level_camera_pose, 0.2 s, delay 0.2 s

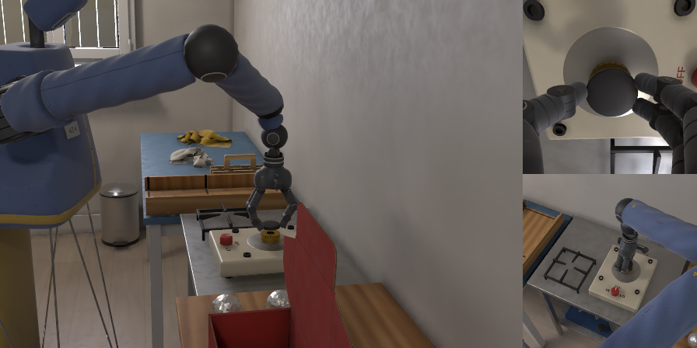R 48 646 1639, 0 100 0, -99 0 -14, 49, tips 0 -35 176, 15 35 178, -15 36 178. Camera 768, 1 29 96, 100 -3 0
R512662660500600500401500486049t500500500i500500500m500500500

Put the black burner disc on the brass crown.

R513664660499600500401499486034t500514497i500489498m500488498
